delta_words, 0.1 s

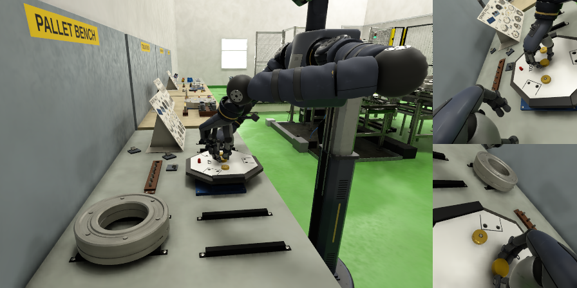R 26 383 953, 0 100 -2, -86 -1 -51, 24, tips 15 28 125, 24 67 126, 6 67 125, -10 43 56, -22 42 51. L 6 271 721, 0 100 0, 63 0 -78, 40, tips 15 -19 124, 24 -74 125, 6 -74 125, -10 -40 66, -21 -39 60. Base. Camera 463, 0 32 95, 100 0 0

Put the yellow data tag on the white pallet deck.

R right 0 open 3t500497500i500503500m500502500r500499500l500500500 L right 0 close 1t500500500i500500500m500500500r500500499l500500500 B500500500
